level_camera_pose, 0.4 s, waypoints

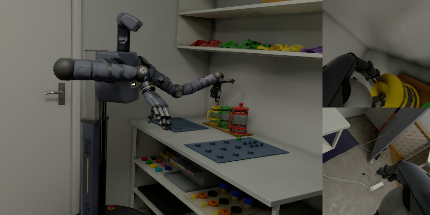R 7 325 1361, 0 100 0, 69 0 -72, 96, tips 15 -12 123, 21 106 124, 4 106 125, -13 107 122, -28 104 102. L 430 397 2417, 1 100 0, -9 0 -100, 19, tips 15 -30 124, 23 -64 125, 7 -63 124, -10 -40 60, -21 -39 55. Base. Camera 565, 1 19 98, 100 -5 0
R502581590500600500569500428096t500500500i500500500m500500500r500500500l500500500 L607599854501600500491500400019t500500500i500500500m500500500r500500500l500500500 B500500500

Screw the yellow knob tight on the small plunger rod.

L607600854500600500428500430004t501488497i499506499m500506498r500499497l500499498
